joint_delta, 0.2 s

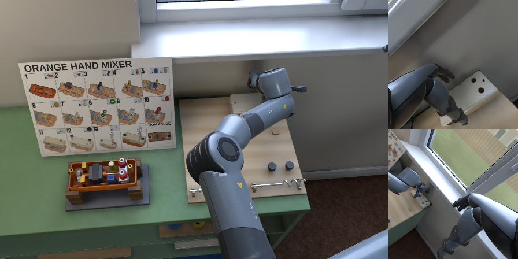R joints 24 90 27 107 -89 104 -157, 421 -331 405, 0 0 -100, 100 -1 0, 96, tips 17 -13 122, 29 106 123, 6 107 125, -18 107 121. L joints 99 20 -102 75 68 -47 74, 664 -139 87, 1 0 -100, -95 31 -1, 91, tips 16 7 124, 29 -101 125, 6 -101 125, -13 -40 67. Torso joints 602. Camera 104 381 1011, 48 -24 -84, -41 -91 4

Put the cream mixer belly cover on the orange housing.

R500500500501500500501500t500500500i500500500 L492491498488490510501500t500500500i500500500m500500500r500500499
